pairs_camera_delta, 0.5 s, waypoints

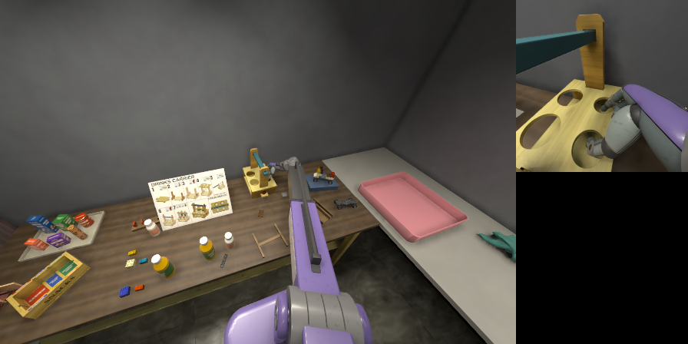R 52 19 1180, -58 71 39, -32 -64 70, 33, tips 15 12 122, 15 83 123, 7 36 87, -8 31 78, -18 32 70. Base. Camera 897, 0 -74 -67

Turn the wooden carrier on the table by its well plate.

position x=+0 y=+0 z=+0 grip=-10 thumb thumb_x=+0 thumb_y=+5 thumb_z=+0 index index_x=+0 index_y=-10 index_z=+0 middle middle_x=+0 middle_y=+0 middle_z=-1 ring ring_x=+0 ring_y=+0 ring_z=-1 little little_x=+0 little_y=+0 little_z=+1
